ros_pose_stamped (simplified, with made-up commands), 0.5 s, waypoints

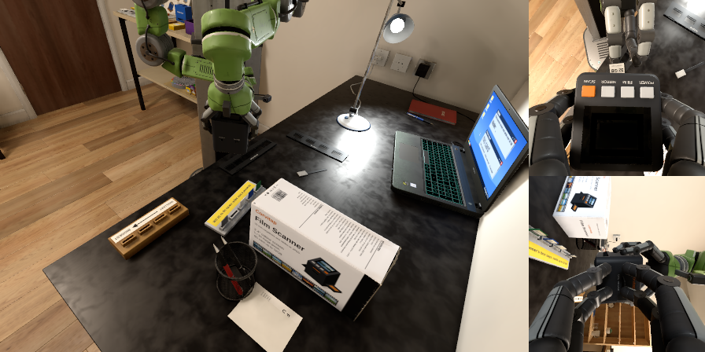R 403 15 939, 99 -11 -2, 2 6 100, 13, tips 18 -14 147, 18 15 147, -18 12 145, -18 -14 147. L 474 -15 950, -41 6 -91, 23 97 -4, 79, tips 18 48 146, 18 -47 146, -18 -47 146, -18 48 146. Base. Camera 1058 -51 1303, -73 17 -66, 15 99 8
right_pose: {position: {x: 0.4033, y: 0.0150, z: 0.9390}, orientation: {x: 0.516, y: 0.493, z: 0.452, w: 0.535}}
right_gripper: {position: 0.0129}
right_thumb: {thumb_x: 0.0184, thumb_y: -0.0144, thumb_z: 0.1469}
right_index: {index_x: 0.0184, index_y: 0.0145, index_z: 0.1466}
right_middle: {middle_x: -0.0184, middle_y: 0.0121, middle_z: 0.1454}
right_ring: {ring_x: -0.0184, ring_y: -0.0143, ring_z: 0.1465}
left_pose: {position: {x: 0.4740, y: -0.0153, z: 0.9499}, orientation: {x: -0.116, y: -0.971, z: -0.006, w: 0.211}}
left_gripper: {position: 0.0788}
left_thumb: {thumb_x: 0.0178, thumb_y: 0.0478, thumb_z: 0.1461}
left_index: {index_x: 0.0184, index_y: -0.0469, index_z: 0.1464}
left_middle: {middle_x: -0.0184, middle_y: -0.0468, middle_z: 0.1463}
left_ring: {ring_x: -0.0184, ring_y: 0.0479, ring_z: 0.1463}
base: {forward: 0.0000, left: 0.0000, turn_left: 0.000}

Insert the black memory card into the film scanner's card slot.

right_pose: {position: {x: 0.4182, y: 0.0153, z: 0.9373}, orientation: {x: 0.516, y: 0.493, z: 0.454, w: 0.534}}
right_gripper: {position: 0.0128}
right_thumb: {thumb_x: 0.0184, thumb_y: -0.0144, thumb_z: 0.1470}
right_index: {index_x: 0.0184, index_y: 0.0143, index_z: 0.1459}
right_middle: {middle_x: -0.0184, middle_y: 0.0181, middle_z: 0.1491}
right_ring: {ring_x: -0.0184, ring_y: -0.0137, ring_z: 0.1461}
left_pose: {position: {x: 0.4707, y: -0.0154, z: 0.9488}, orientation: {x: -0.120, y: -0.970, z: -0.006, w: 0.211}}
left_gripper: {position: 0.0638}
left_thumb: {thumb_x: 0.0184, thumb_y: 0.0071, thumb_z: 0.1364}
left_index: {index_x: 0.0184, index_y: 0.0103, index_z: 0.1257}
left_middle: {middle_x: -0.0184, middle_y: 0.0111, middle_z: 0.1256}
left_ring: {ring_x: -0.0184, ring_y: -0.0108, ring_z: 0.1264}
base: {forward: -0.0001, left: 0.0002, turn_left: 0.000}
